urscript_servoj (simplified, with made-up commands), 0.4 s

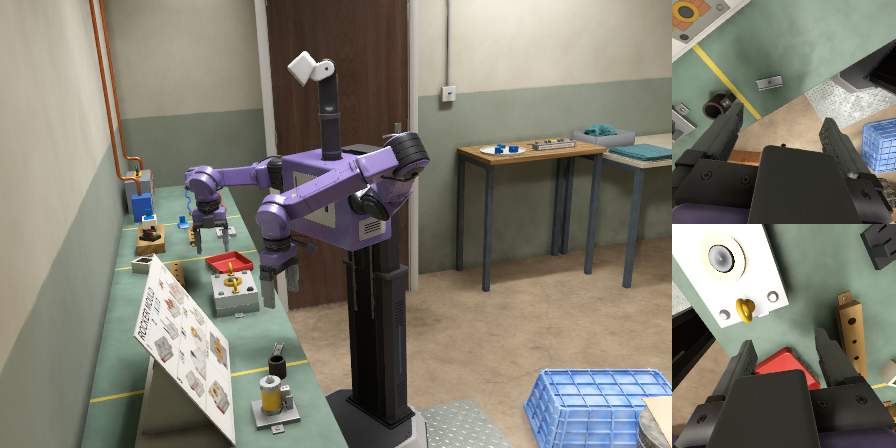R joints 82 53 107 124 -43 -126 59, 415 -162 141, 0 0 -100, 83 -56 0, 71. L joints 152 47 25 116 -37 -78 -7, 462 270 142, 0 0 -100, -93 -37 0, 94. Torso joints 736. Base. Camera 1205 1410 755, -60 -74 -31, -77 64 -4
right: servoj([1.4390, 0.9299, 1.8648, 2.1711, -0.7579, -2.2065, 1.0313])
right: rq_move(61)
left: servoj([2.6543, 0.8228, 0.4419, 2.0245, -0.6450, -1.3633, -0.1205])
left: rq_move(1)
set_torso([0.736])
set_base([0.000, 0.000, 0.0000])

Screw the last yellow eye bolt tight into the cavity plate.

right: servoj([1.4223, 1.0495, 1.8895, 2.1351, -0.7598, -2.2057, 0.8751])
right: rq_move(0)
left: servoj([2.6526, 0.8227, 0.4415, 2.0242, -0.6466, -1.3620, -0.1207])
left: rq_move(0)
